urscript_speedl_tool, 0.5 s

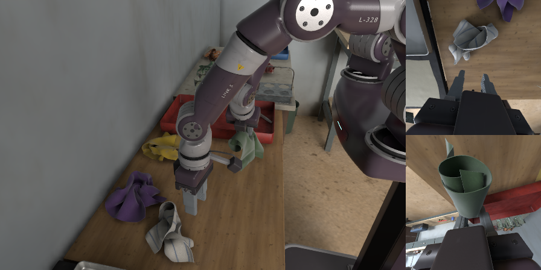R 130 497 793, 17 84 52, -94 -2 33, 29. L -25 504 481, -1 100 0, 42 0 91, 40. Base. Camera 1419, -1 55 84, 100 2 0

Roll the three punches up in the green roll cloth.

speedl(in_tool([0.060, -0.010, -0.013, -0.09, -0.09, -0.19]), a=5) # right
rq_move(202) # right
speedl(in_tool([0.000, -0.001, 0.000, 0.00, 0.00, 0.00]), a=5) # left
rq_move(146) # left
set_base([0.000, 0.000, 0.000])
